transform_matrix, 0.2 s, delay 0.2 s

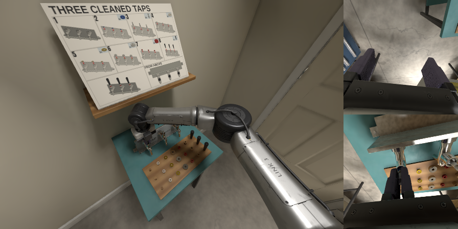R 587 -10 934, 0 0 -100, 31 -95 0, 7. L 357 354 1175, 0 0 -100, 0 -100 0, 94. Base. Head -19 44. Camera 238 -26 1423, 68 -23 -69, -32 -95 0
right matrix: 0.950 0.313 0.000 0.587 0.313 -0.950 0.004 -0.010 0.002 -0.004 -1.000 0.934; gripper: 0.007
left matrix: 1.000 0.001 0.001 0.357 0.001 -1.000 0.001 0.354 0.001 -0.001 -1.000 1.175; gripper: 0.094
base: 0.000 0.000 0.000
head: -0.329 0.767

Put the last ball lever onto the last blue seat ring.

right matrix: 0.950 0.313 0.003 0.586 0.313 -0.950 0.004 -0.010 0.004 -0.003 -1.000 0.919; gripper: 0.000
left matrix: 1.000 0.001 0.000 0.356 0.001 -1.000 0.000 0.353 0.000 0.000 -1.000 1.175
